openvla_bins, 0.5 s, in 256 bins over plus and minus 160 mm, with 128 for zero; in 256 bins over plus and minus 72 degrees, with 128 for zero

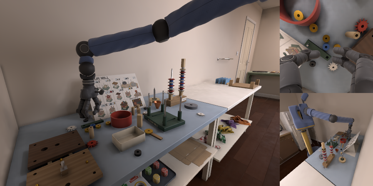R -273 131 717, 1 98 21, -26 20 -94, 34, tips 0 -29 158, 15 27 160, -15 27 160. Base. Camera 376, -1 -97 -25

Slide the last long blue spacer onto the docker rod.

128 145 132 128 128 128 56 128 128 128 128 128 128 128 128 128 128 128 128
